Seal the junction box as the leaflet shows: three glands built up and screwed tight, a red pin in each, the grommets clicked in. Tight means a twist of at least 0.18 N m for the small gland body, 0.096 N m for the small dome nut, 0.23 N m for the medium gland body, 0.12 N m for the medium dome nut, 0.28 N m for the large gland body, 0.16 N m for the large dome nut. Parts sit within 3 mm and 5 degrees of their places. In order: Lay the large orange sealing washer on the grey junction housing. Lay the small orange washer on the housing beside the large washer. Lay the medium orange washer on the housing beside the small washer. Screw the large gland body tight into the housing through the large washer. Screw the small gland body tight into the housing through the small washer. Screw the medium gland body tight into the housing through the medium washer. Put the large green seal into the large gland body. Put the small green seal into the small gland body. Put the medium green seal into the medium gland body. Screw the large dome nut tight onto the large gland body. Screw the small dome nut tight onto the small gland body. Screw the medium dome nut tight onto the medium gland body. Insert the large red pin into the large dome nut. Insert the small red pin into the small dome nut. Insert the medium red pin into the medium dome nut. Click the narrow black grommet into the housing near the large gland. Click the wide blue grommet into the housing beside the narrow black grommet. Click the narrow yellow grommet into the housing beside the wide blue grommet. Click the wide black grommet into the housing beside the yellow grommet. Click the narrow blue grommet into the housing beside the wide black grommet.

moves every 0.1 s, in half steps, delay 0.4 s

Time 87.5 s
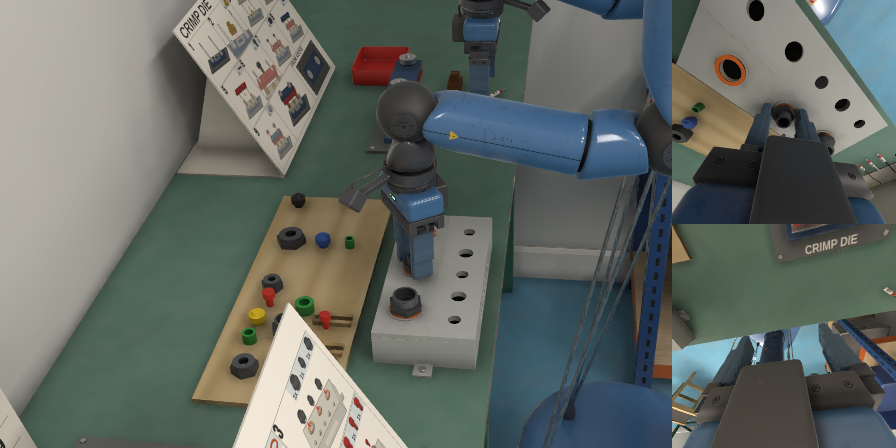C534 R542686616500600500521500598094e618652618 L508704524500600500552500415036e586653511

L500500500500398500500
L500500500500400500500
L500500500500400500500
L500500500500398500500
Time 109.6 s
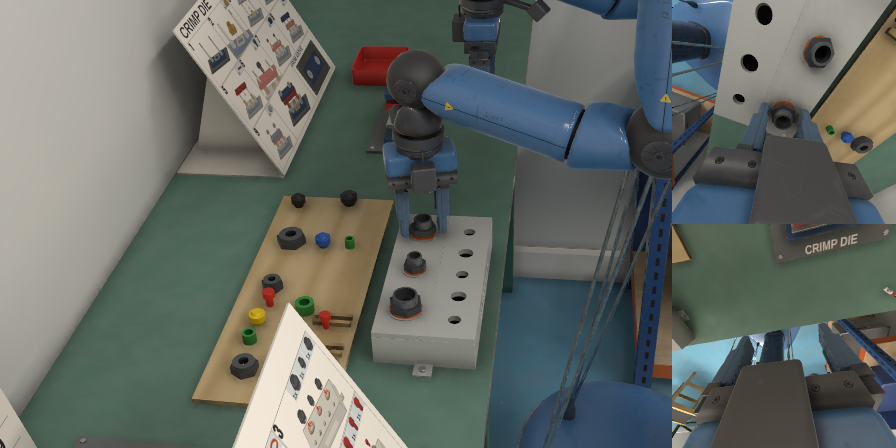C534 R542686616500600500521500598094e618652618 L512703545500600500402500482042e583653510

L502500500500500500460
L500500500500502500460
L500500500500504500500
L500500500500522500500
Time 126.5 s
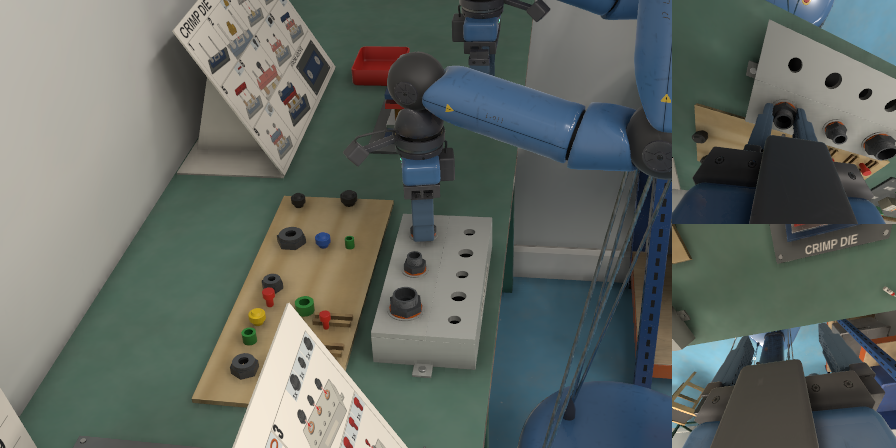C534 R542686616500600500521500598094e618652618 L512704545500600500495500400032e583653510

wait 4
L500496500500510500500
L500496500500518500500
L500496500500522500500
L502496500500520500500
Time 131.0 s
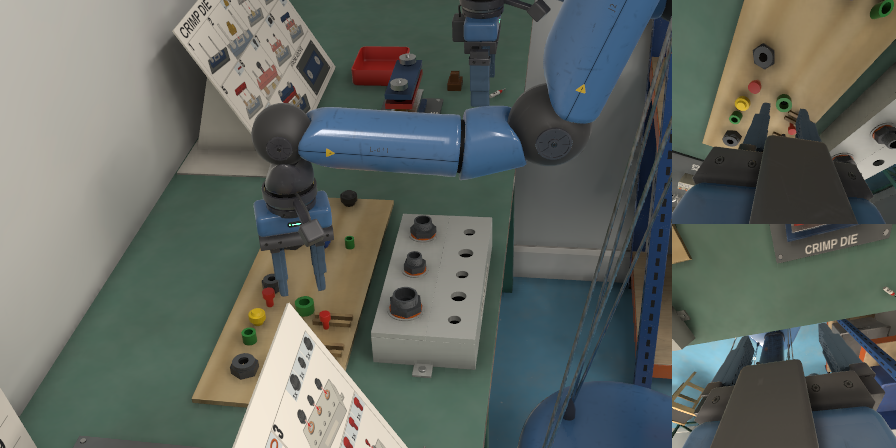C534 R542686616500600500521500598094e618652618 L469706519500600500599500515039e549648514

hold
hold
L500502500
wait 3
L500512500
L500524500
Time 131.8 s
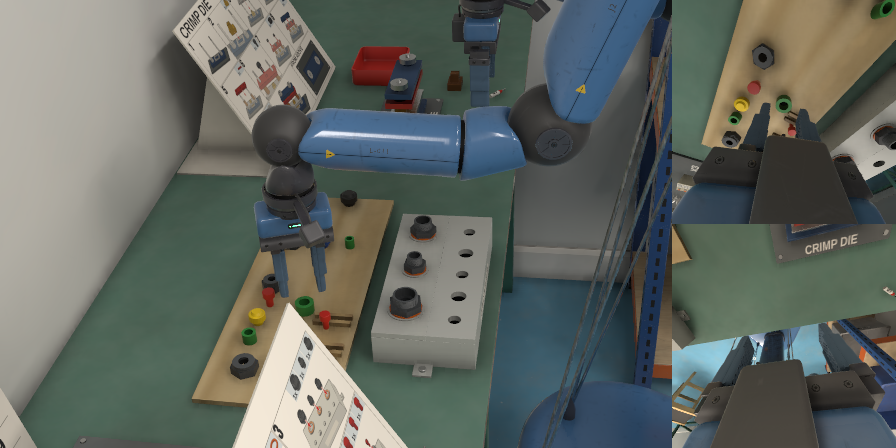C534 R542686616500600500521500598094e618652618 L469707519500600500599500515039e549648514

L502526500
L500522500
L500518500
L500512500
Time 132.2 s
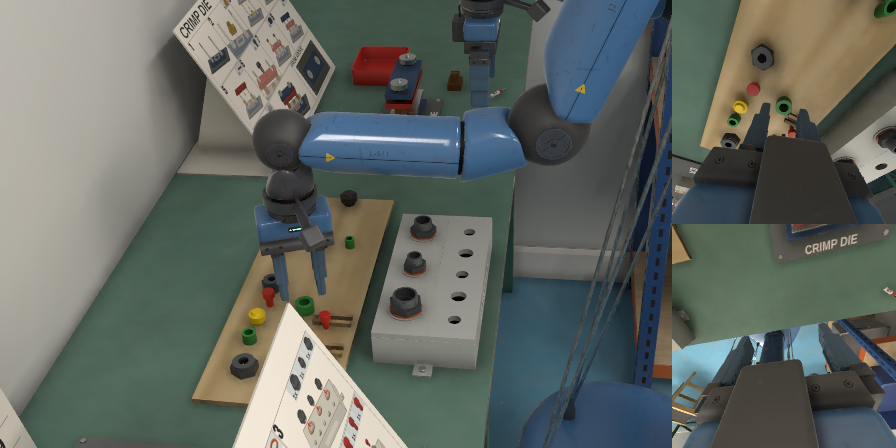C534 R542686616500600500521500598094e618652618 L469710519500600500599500515039e549648514

hold
hold
hold
L502500500500500500461
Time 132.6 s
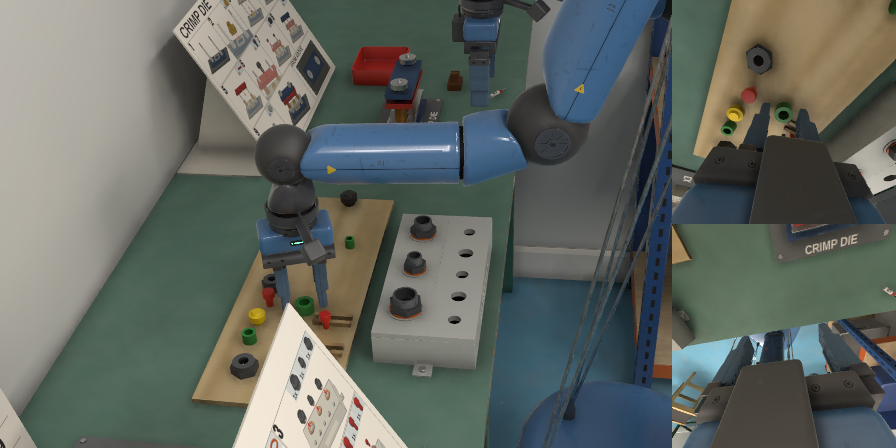C534 R542686615500600500521500598094e618652618 L469714519500600500599500515039e549648514

hold
hold
hold
hold
hold
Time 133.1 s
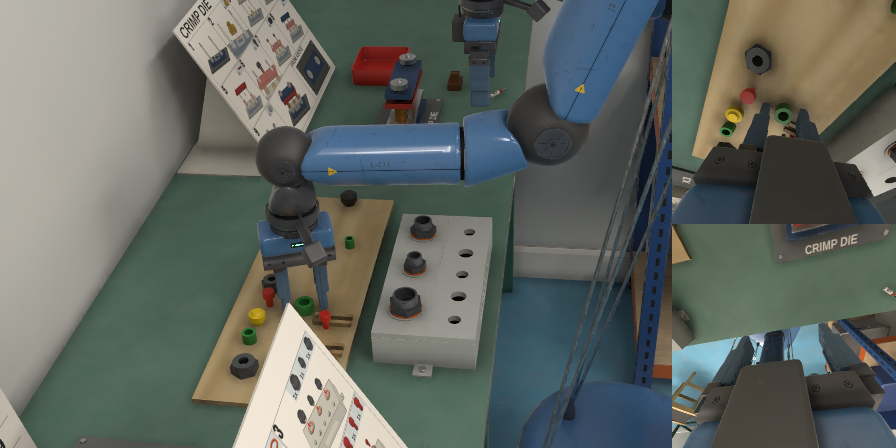C534 R542686616500600500521500598094e618652618 L469714519500600500599500515039e549648514

hold
hold
hold
hold
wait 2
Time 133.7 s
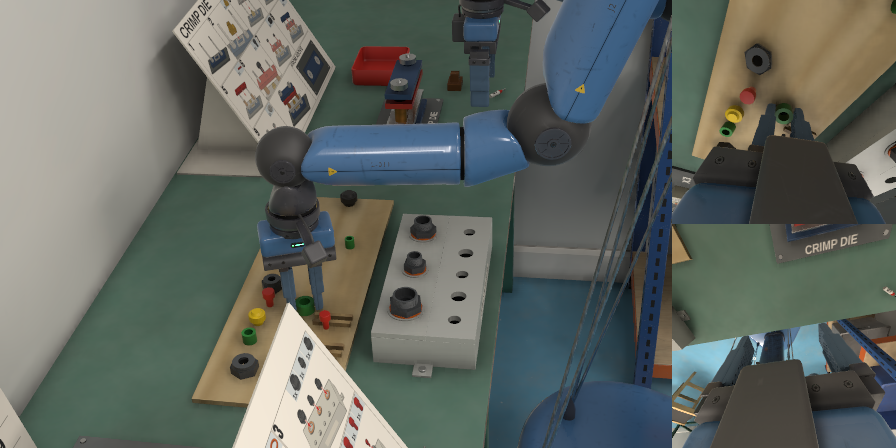C534 R542686616500600500521500598094e618652618 L469714519500600500599500515025e549648514

L500488500
L500472500
L502452500502500500500
L510436497506500501500
L544436481512500501500
L584446460514500500500
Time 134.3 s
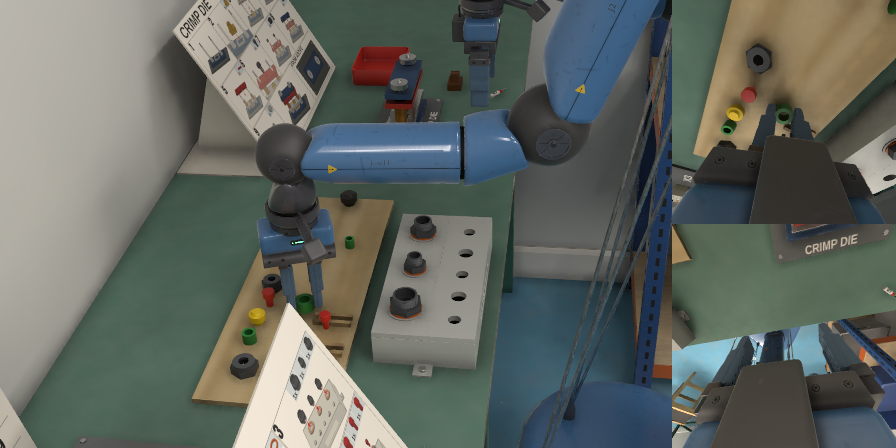C534 R542686616500600500521500598094e618652618 L469711519500600500599500515025e549648514

L607462449516500502500
L613478448516500502500
L597488456516500500500
L575496467516500500500
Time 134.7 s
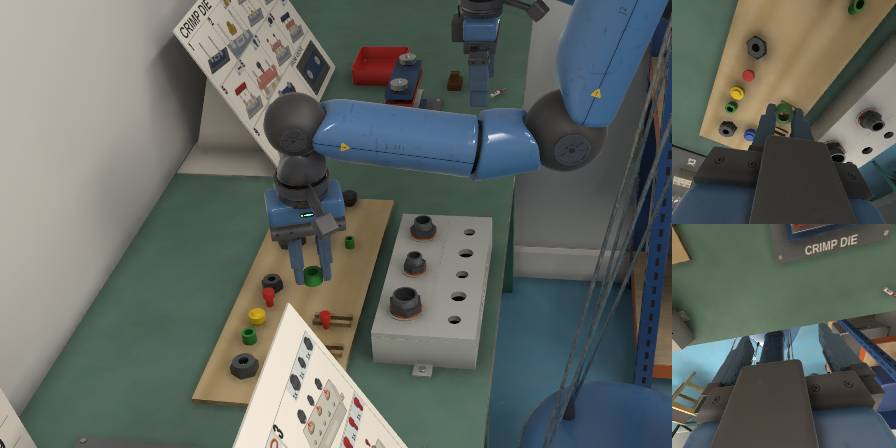C534 R541687616500600500521500598094e618652618 L479698515498600508599500515025e559651511

L548504478512500501500
L527508489506500499500
L511508495
L504508498
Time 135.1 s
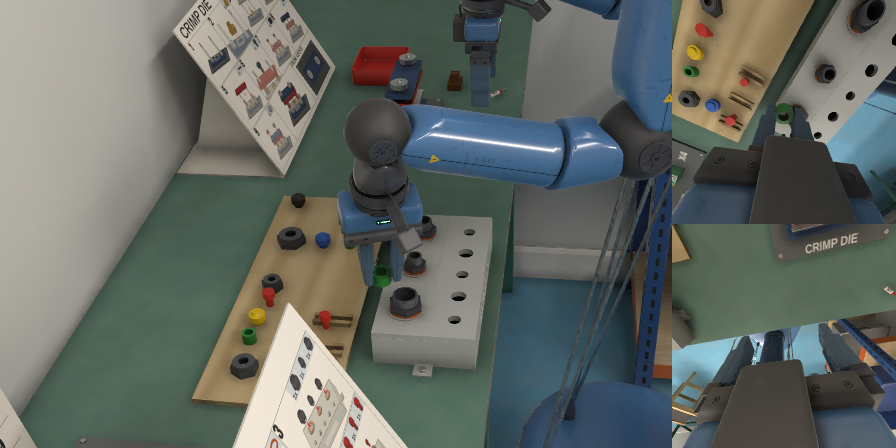C534 R542686615500600500521500598094e618652618 L500694505496598521599501515025e578653511

hold
hold
L500500500
hold
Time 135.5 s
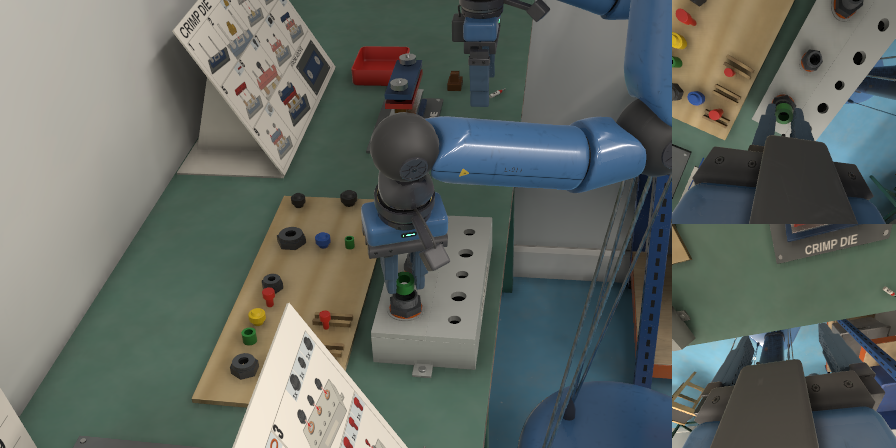C534 R542686616500600500521500598094e618652618 L503696503497597523599500515025e581653512

hold
L500504500
L500508500
L500510500
hold
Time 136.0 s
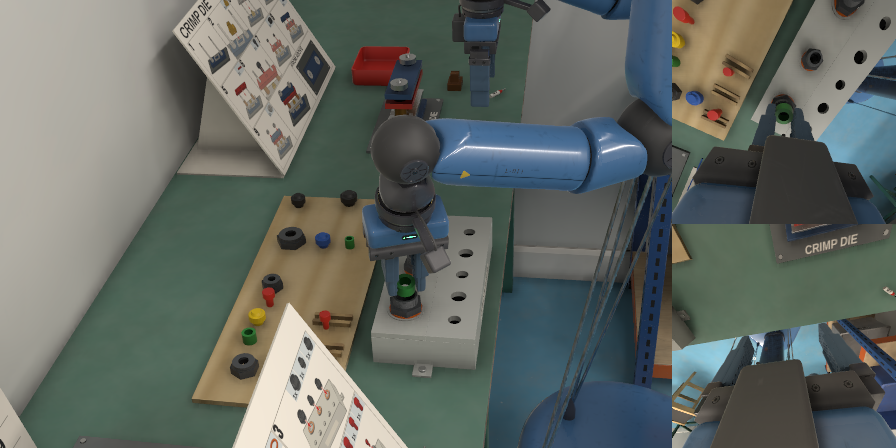C534 R542686616500600500521500598094e618652618 L503696503497597523599500515025e581653512

L502502498
L502502498
L500502498496500500500
L500500498490500499500
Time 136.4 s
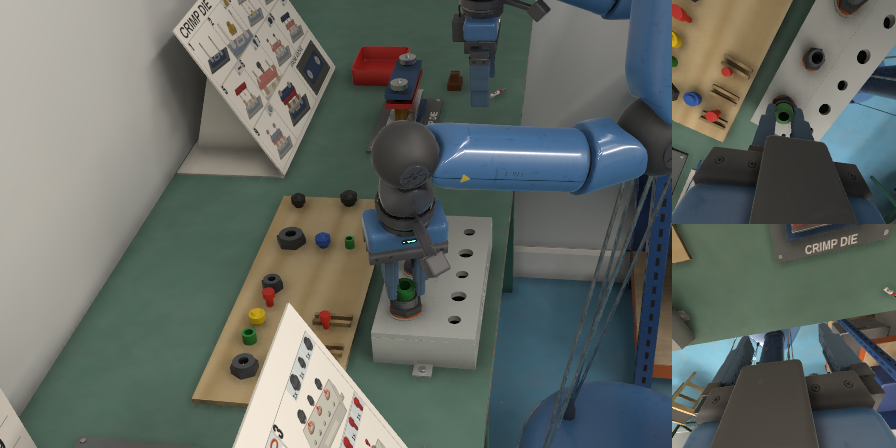C534 R542686615500600500521500598094e618652618 L503698503497597523599500515025e581653512

L500500498484500498500
L500500500477500497500
L500502502475500497500
L500504502477500497500
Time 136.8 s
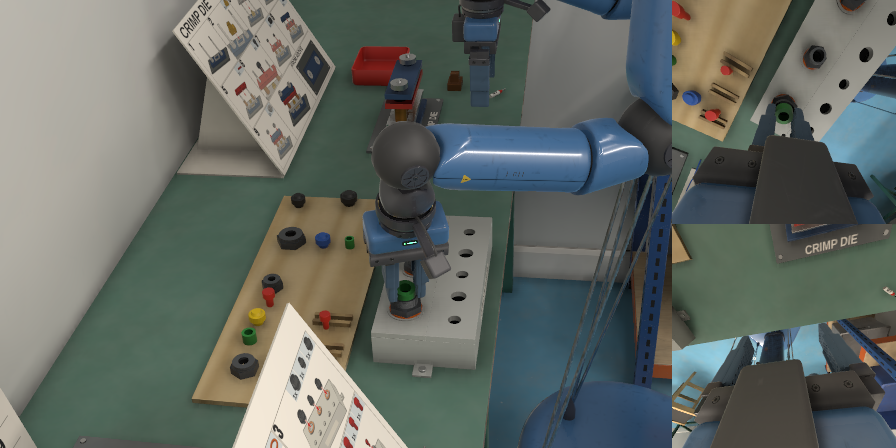C534 R542686615500600500521500598094e618652618 L503698503497598520599500515025e581653512

L500506502486500498500
L500506502
hold
L500502500
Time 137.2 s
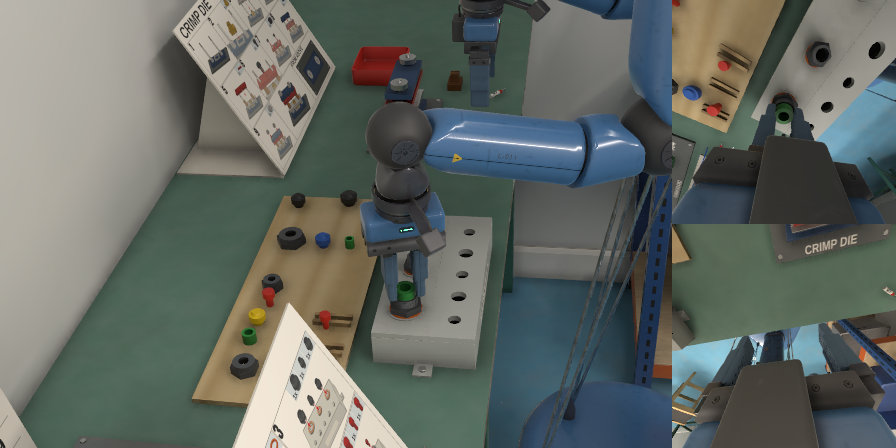C534 R542686616500600500521500598094e618652618 L503699503499600502599500515025e582653512

hold
hold
L500500500500500500514
L500500500500500500506
hold
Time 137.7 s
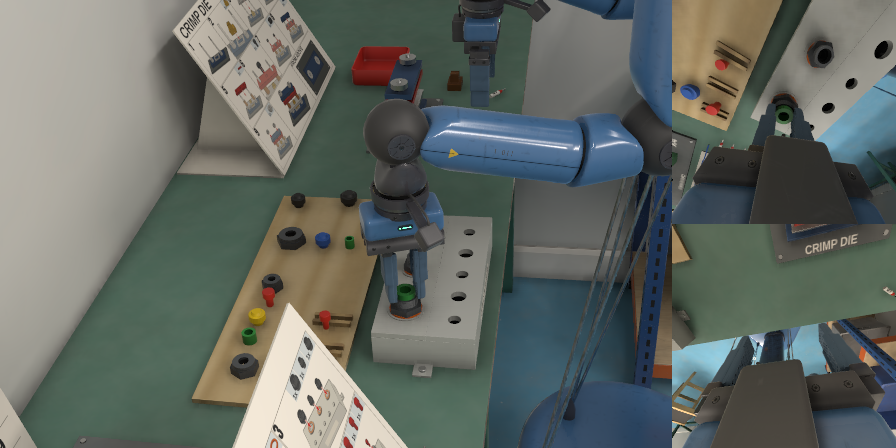C534 R542686616500600500521500598094e618652618 L503699503500600500599500515025e582653512

hold
hold
hold
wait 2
L500494500
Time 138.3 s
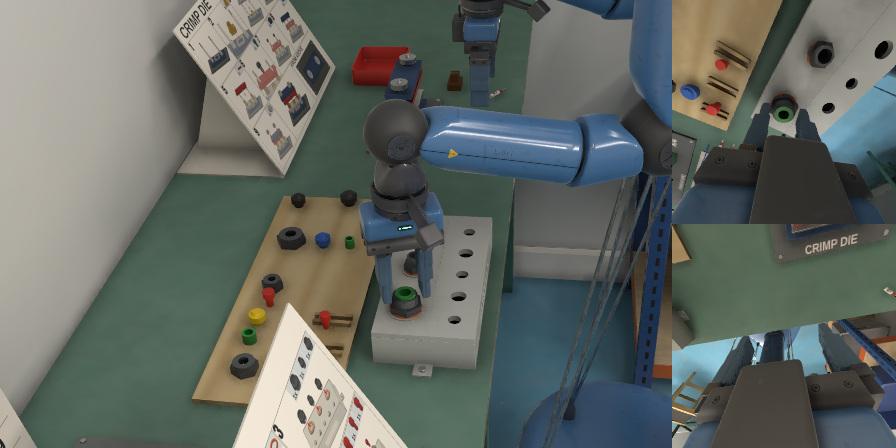C534 R542686616500600500521500598094e618652618 L503700503500600500599500515031e582653512

L500482500
L496480515500496500500
L487486540500488500500
L476496569500474500500
L465506595500458500500
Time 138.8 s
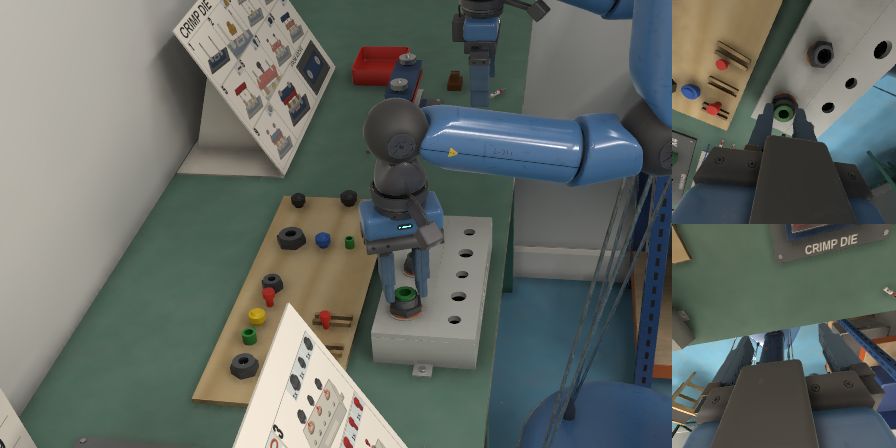C534 R542686615500600500521500598094e618652618 L503698503500600500599500515031e582653512

L459510610502448500500
L458512616502444500500
L460514616502442500500
L460516616502442500500
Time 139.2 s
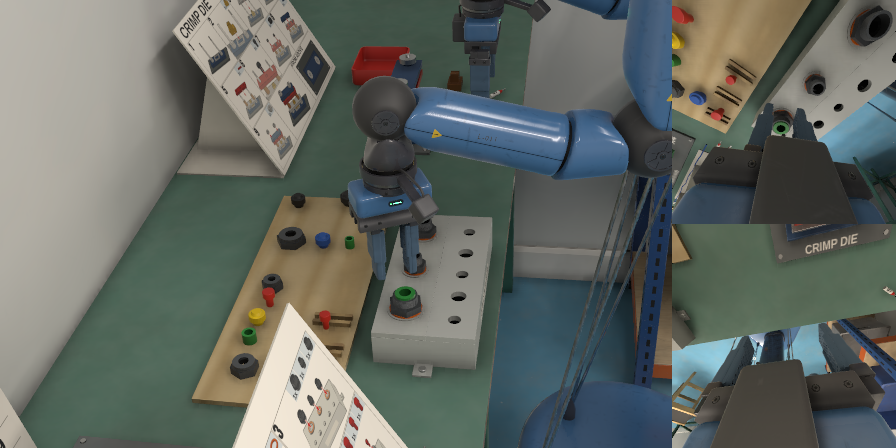C534 R542686615500600500521500598094e618652618 L498697518500600499594500534031e577653512

L464518601502442500500
L473522576502444502500
L483524546500456502500
L492522521500472500500
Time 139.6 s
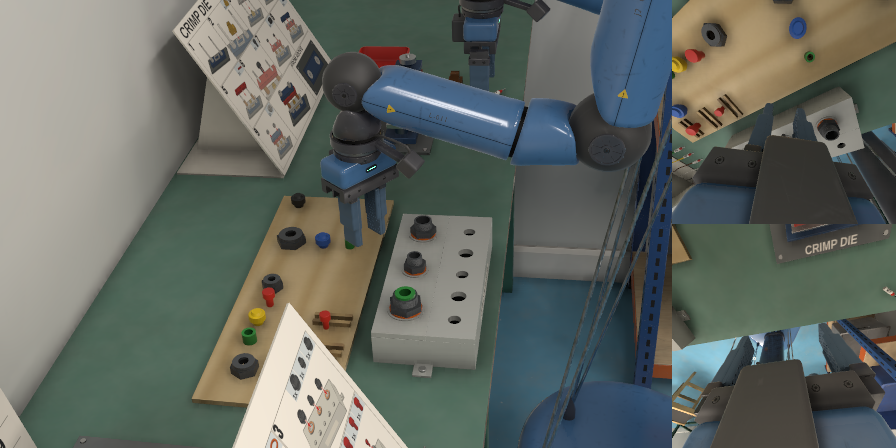C534 R542686615500600500521500598094e618652618 L489700543501600500571500571031e564652517

L497518506502484500500
L500512500
L500506500
L500502500
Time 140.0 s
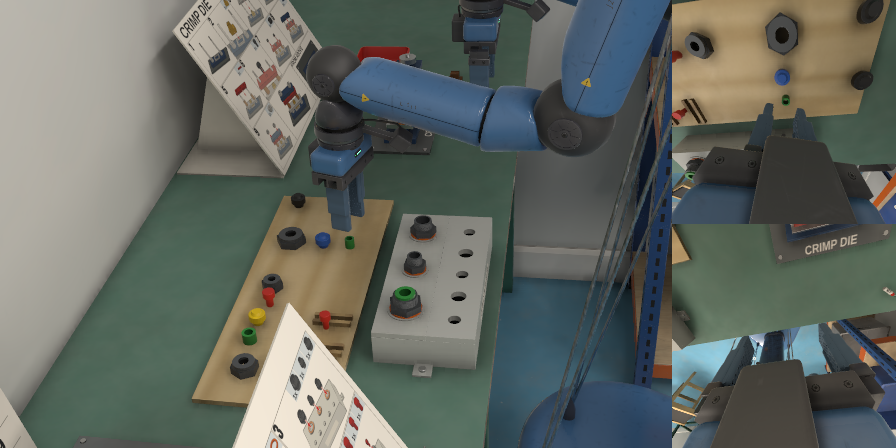C534 R542686616500600500521500598094e618652618 L485705555500600499544501590031e557650522

hold
hold
L500518500
L500534500
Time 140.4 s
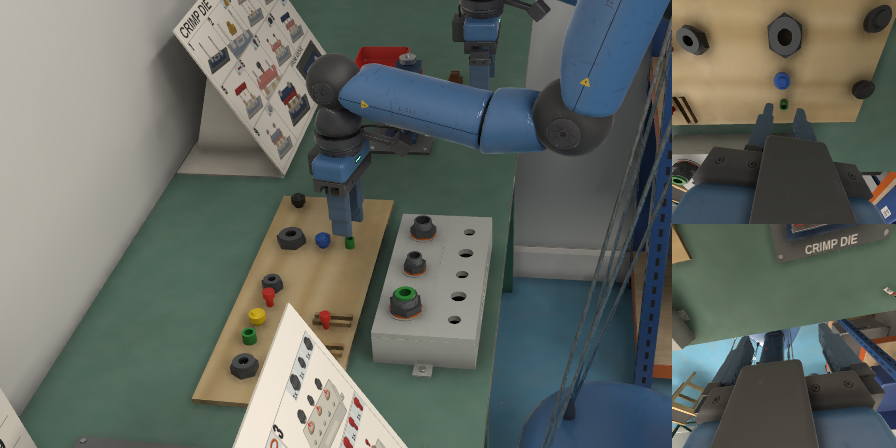C534 R542686615500600500521500598094e618652618 L485707555500600500541500591031e558650522

L500530500
L500520500
L500510500
hold
hold
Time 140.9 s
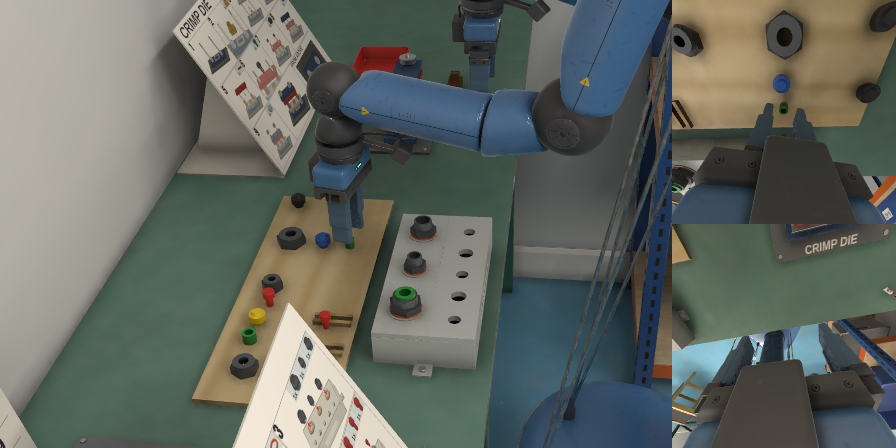C534 R542686616500600500521500598094e618652618 L485712555500600500541500591031e557650522

L502500500500500500469
hold
hold
hold
hold
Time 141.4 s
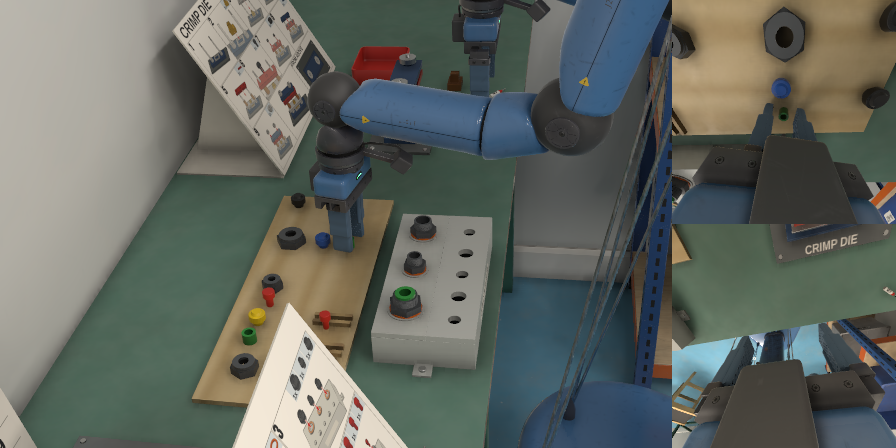C534 R542686616500600500521500598094e618652618 L485714555500600500541500591031e557650522

hold
hold
hold
L500488500
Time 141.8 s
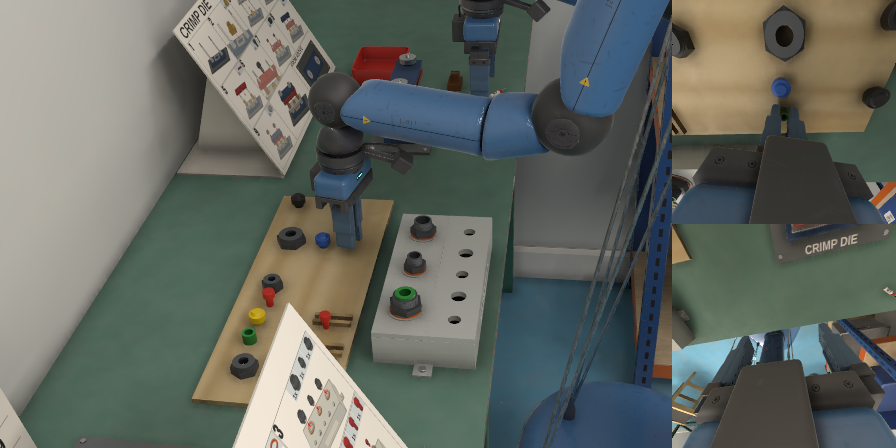C534 R542686616500600500521500598094e618652618 L485714555500600500541500591013e557650522

L500472500500500502500
L500452498500500504500
L507436489503500506500
L529436458505500507500
L555446425505500511500
L571462405506500515500
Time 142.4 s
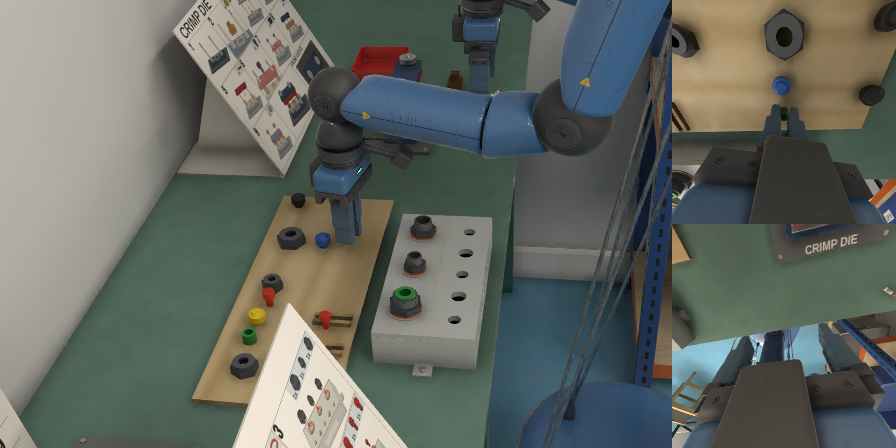C534 R542686616500600500521500598094e618652618 L485710555499600500541500591013e559650521

L575478400506500515500
L564488414506500513500
L550496431506500513500
L533502456503500512500
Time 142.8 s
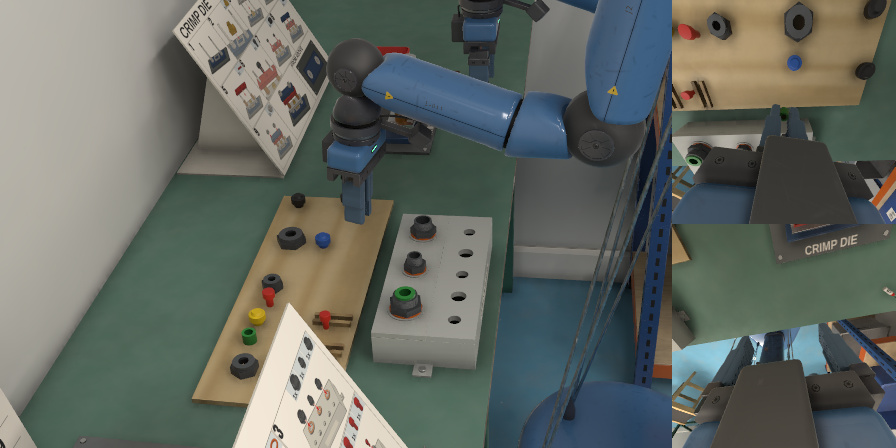C534 R541687616500600500521500598094e618652618 L493696544491599504541500591013e576653513

L517506476501498508500
L507510489
L502510496500500500500
hold
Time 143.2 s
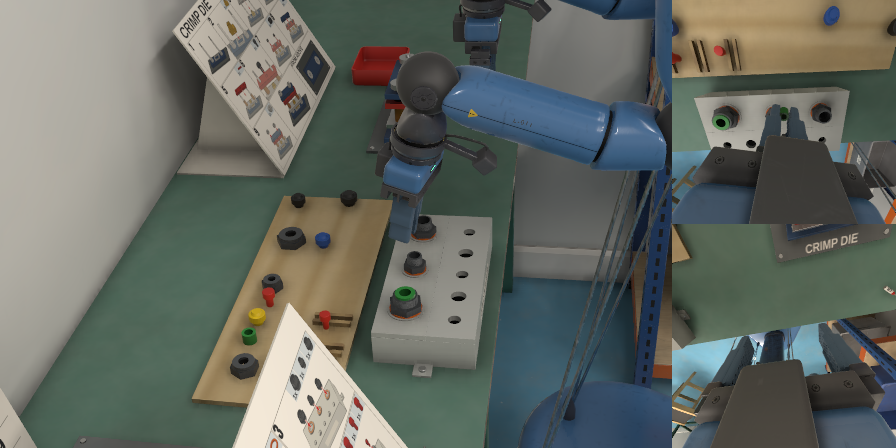C534 R542686615500600500521500598094e618652618 L506694526480598510541499591013e597651509

hold
hold
hold
L500502500
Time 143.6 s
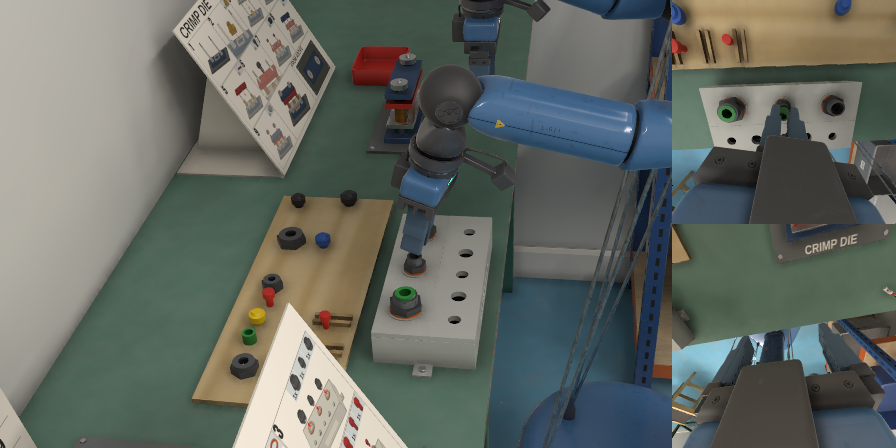C534 R542686616500600500521500598094e618652618 L507696524478597510541500591013e599651510

L502506500
L502508500
L500508500
hold
L502502500
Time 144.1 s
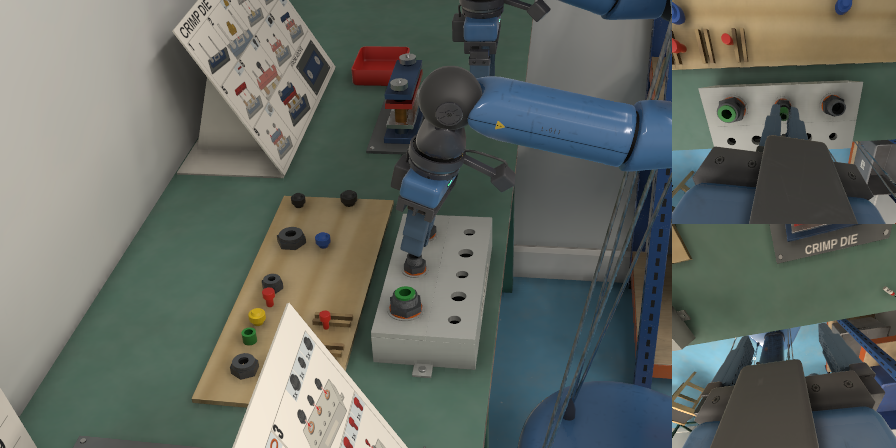C534 R542686616500600500521500598094e618652618 L508696524478597510541500591013e599651510

L504500500500500498500
L504500500497500492500
L502500500494500487500
L500502500492500481500
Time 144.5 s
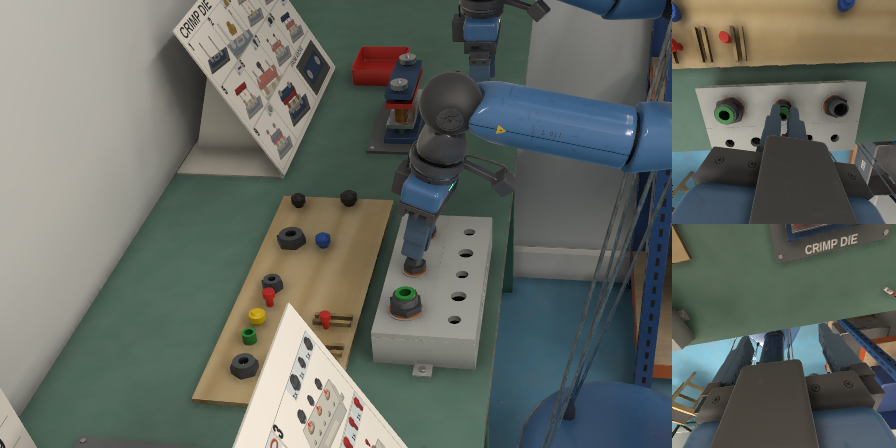C534 R542686615500600500521500598094e618652618 L508698524478597510541500591013e599651510

L500504500491500479500
L500504500489500477500
L500504502492500483500
L500506500497500492500
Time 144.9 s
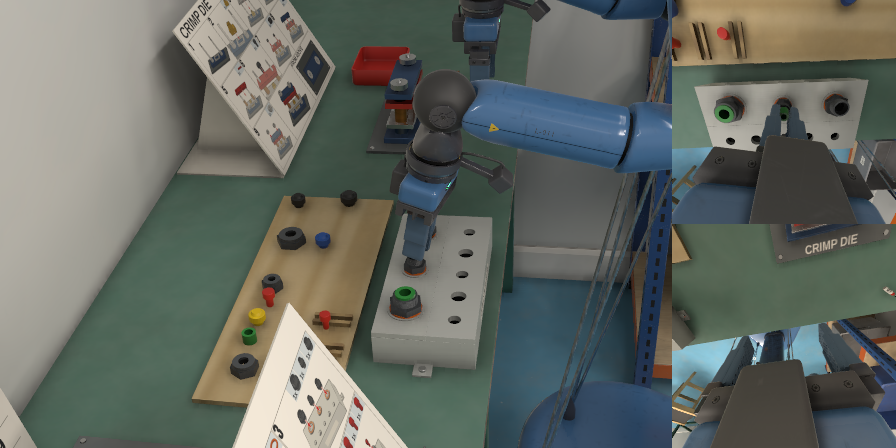C534 R542686616500600500521500598094e618652618 L508698524485599507541500591013e593652510

L500506500
hold
hold
hold
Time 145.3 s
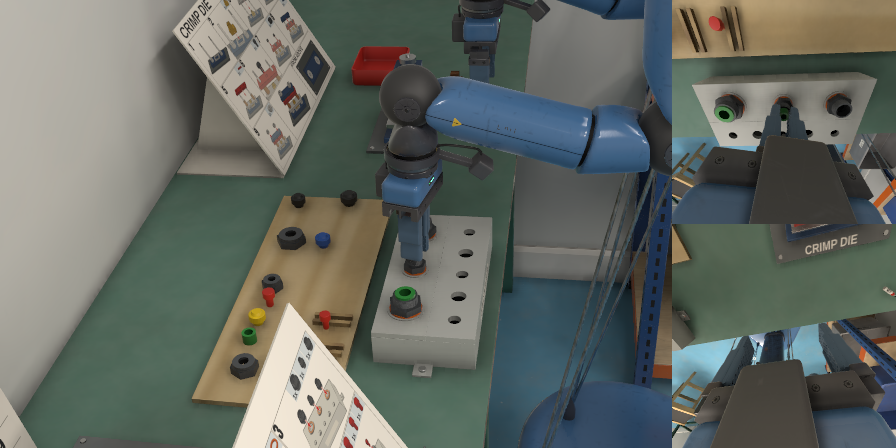C534 R541686616500600500521500598094e618652618 L508699524500600500541500591013e586653511

hold
L500500502500500500515
L500500500500500500514
L500500500
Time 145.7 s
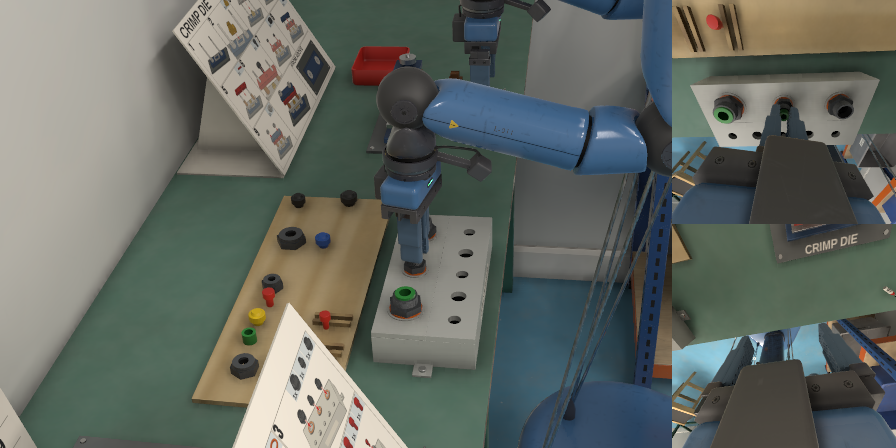C534 R542686615500600500521500598094e618652618 L508699524500600500541500591013e586653511

hold
hold
hold
L500494500
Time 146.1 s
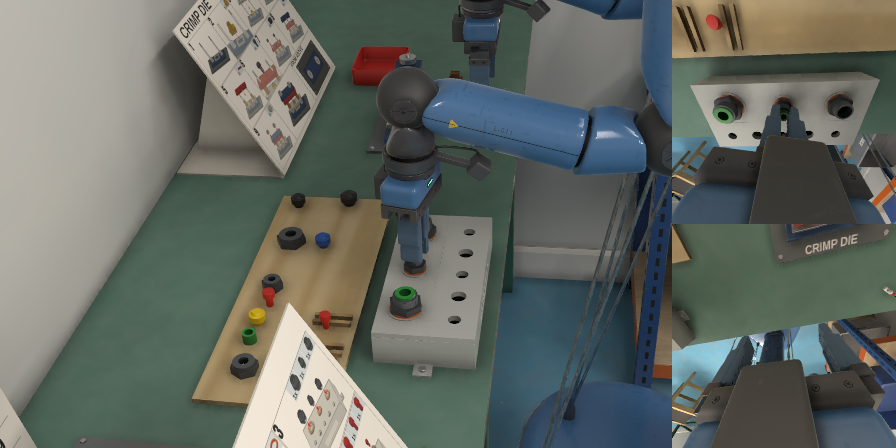C534 R542686615500600500521500598094e618652618 L508699524500600500541500591023e586653511

L500482500
L483478496500494500500
L456486485500486500500
L426498475500470500500
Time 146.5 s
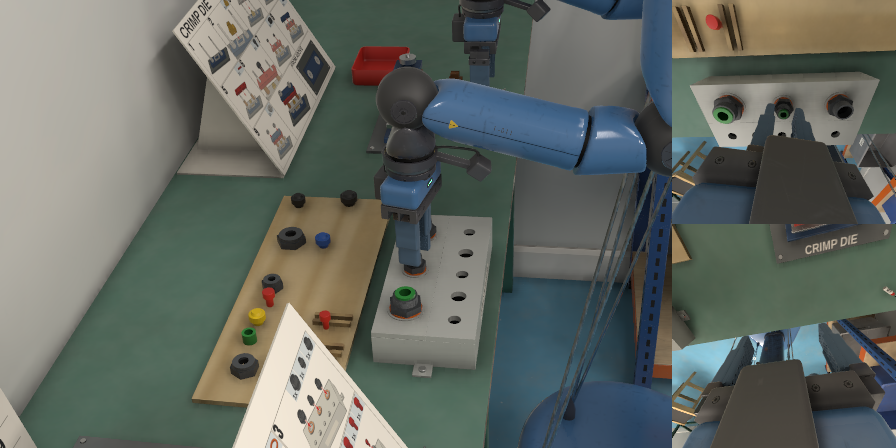C534 R542686616500600500521500598094e618652618 L508699524500600500541500591027e586653511

L399506466500450500500
L382510460500438500500
L378512458500434500500
L376512459498432500500
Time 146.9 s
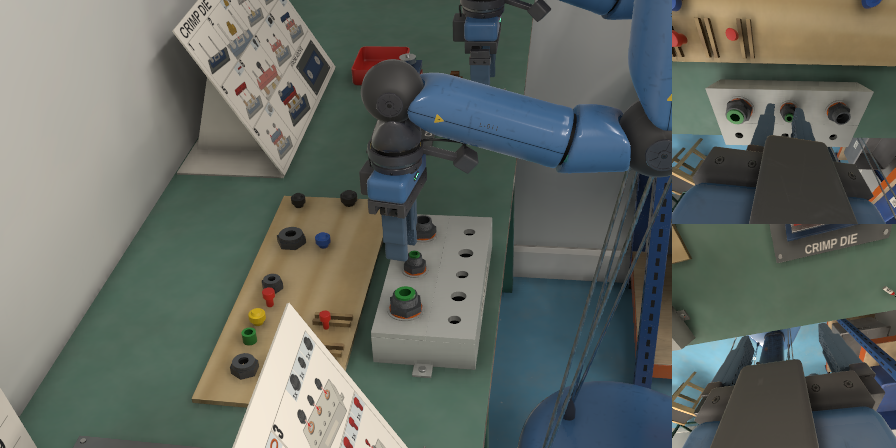C534 R542686616500600500521500598094e618652618 L499696521500600500529500596027e576653512

L378512458498430500500
L393516463500432502500
L416522472500434502500
L445524482498446502500
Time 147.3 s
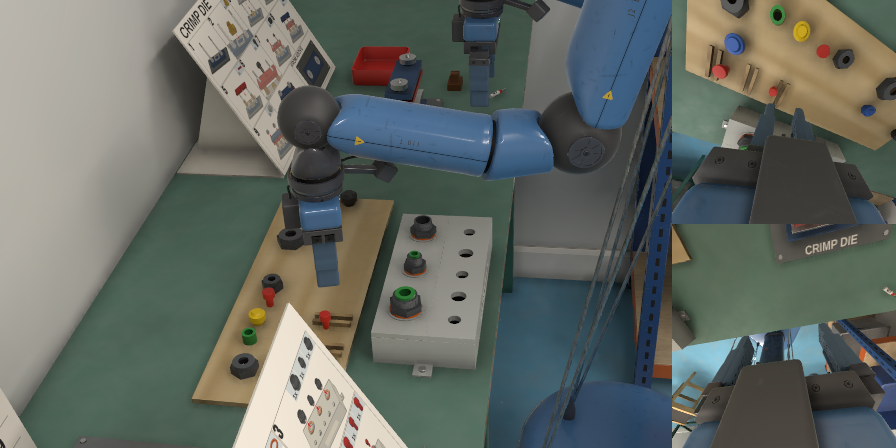C534 R541686615500600500521500598094e618652618 L472699512501600500480500598027e551648512

L471522491498464502500
L490518497500480502500
L498512500
L502508502
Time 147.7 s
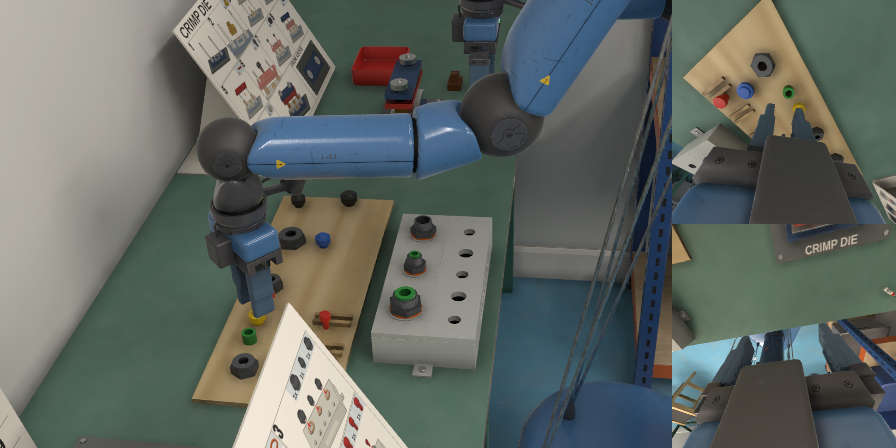C534 R541686615500600500521500598094e618652618 L452704505501600500436500577027e532640509

hold
hold
hold
L500510500
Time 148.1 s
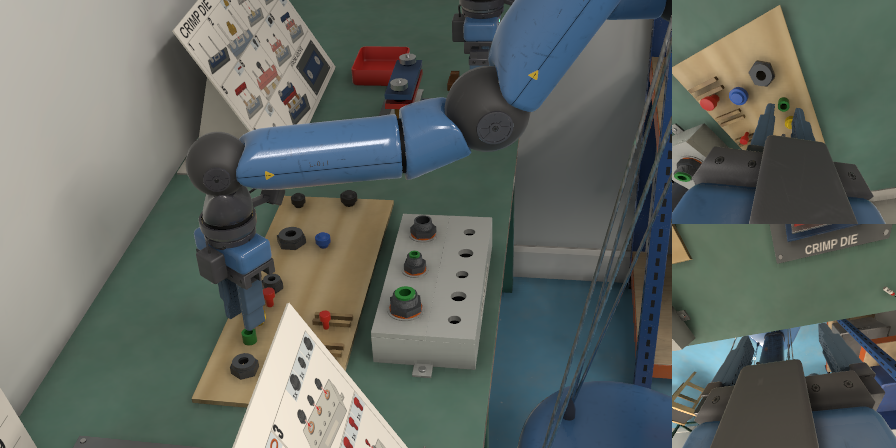C534 R542686616500600500521500598094e618652618 L451707505500600500430500571027e530639509

L502522500
L502526500
L500524498
L500516498
L500510500
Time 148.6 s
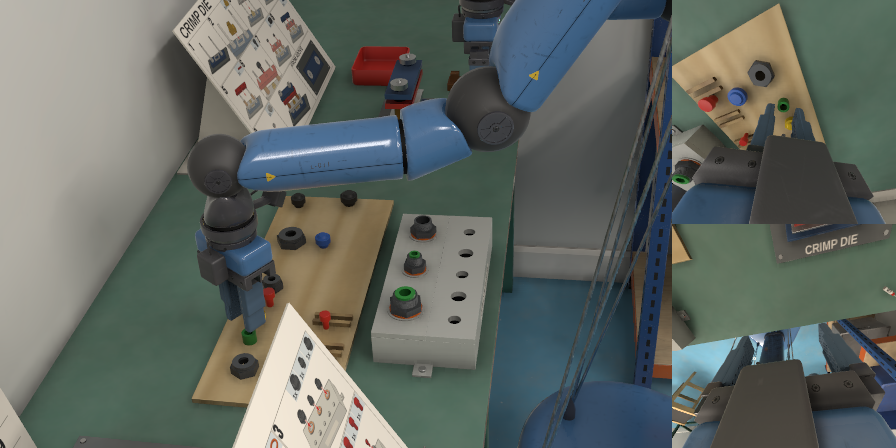C534 R542686616500600500521500598094e618652618 L451709505500600500430500571027e530639509

hold
hold
hold
L500500500500500500473
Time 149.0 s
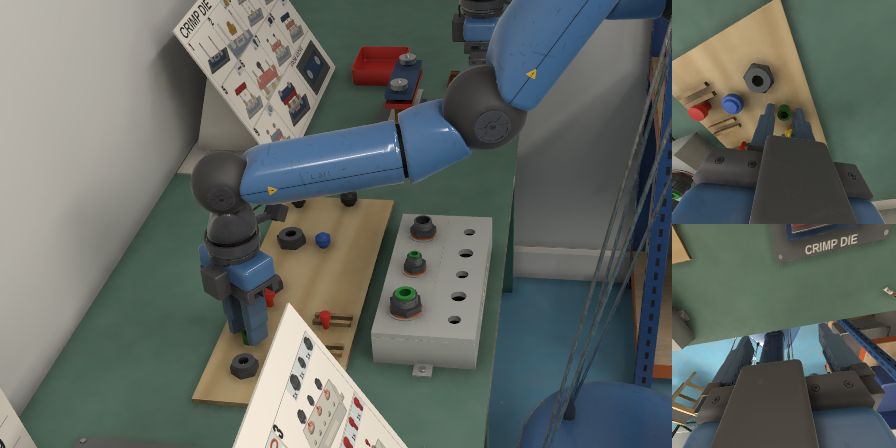C534 R542686615500600500521500598094e618652618 L451713505500600500430500571027e529638509

hold
hold
hold
hold
hold
